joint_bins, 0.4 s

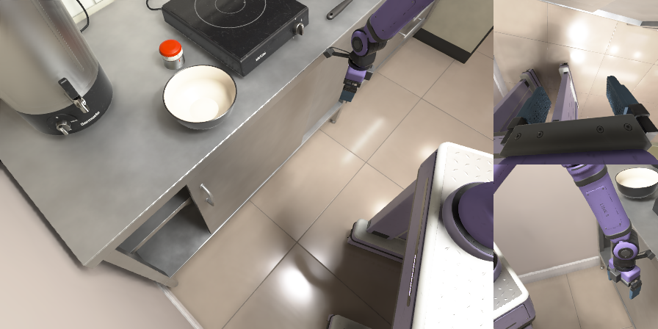R joints 42 43 0 116 0 21 -41, 633 -427 906, 0 0 -100, 0 -100 0, 94. Camera 678 342 1714, 18 -41 -89, -93 -37 -2

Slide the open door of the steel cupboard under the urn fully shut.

127 129 132 132 130 119 129 244
